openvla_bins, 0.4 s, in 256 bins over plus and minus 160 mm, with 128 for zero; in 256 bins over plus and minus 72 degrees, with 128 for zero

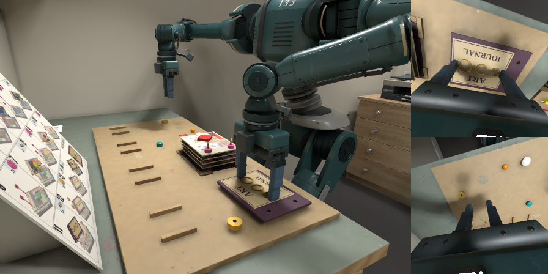R -137 -160 944, 0 95 33, 45 29 -85, 30. L 105 94 523, 0 95 32, 48 28 -83, 93. Base. Camera 1097, -1 -95 -32

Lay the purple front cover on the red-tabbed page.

128 128 128 128 128 128 70 128 116 124 128 128 128 185 128 128 128
